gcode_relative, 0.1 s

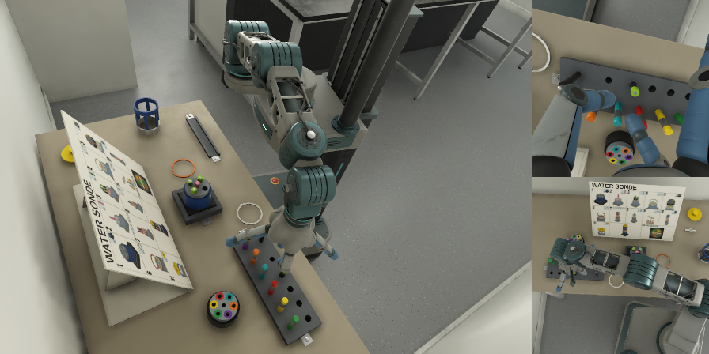R 259 491 110, 0 -1 -100, 36 93 -1, 26, tips 0 -22 158, 124 0 138, 0 22 157, -124 0 138. Camera 525 795 819, -32 -57 -76, -94 31 16

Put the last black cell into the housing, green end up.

G91 G1 X-3.6 Y5.2 Z-12.6 A0.0 B-0.2 C0.1 S25.5
